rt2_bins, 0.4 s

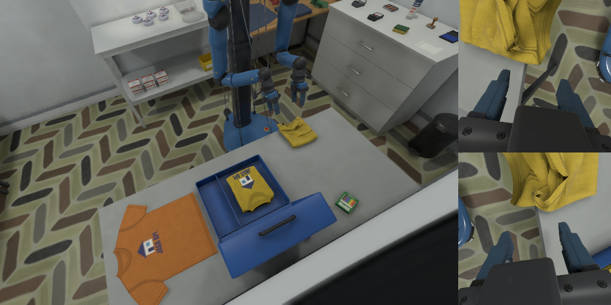R 394 -69 901, 43 8 -90, 90 -6 43, 64. L 404 105 888, 37 -13 -92, -92 5 -38, 66. Base. Camera 1085 -679 1823, -51 21 -83, 48 87 -8

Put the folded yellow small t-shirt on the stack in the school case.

0 128 128 128 128 128 128 81 128 128 128 128 128 128 76 128 128 128
